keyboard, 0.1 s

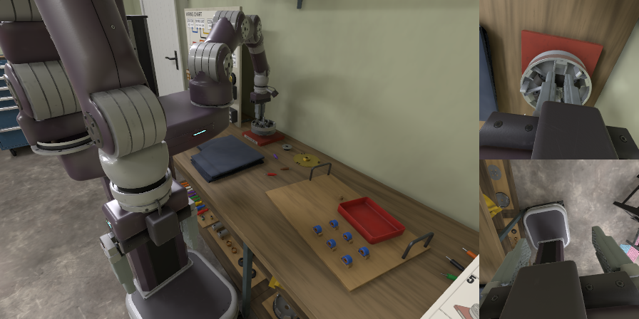R -117 319 238, 0 100 0, -72 0 -70, 94. L 106 444 1184, 0 100 0, 83 0 55, 14. Base. Camera 555, 0 51 86, 100 -1 0

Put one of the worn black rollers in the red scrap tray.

L> d2 r10 s5 e3 x13
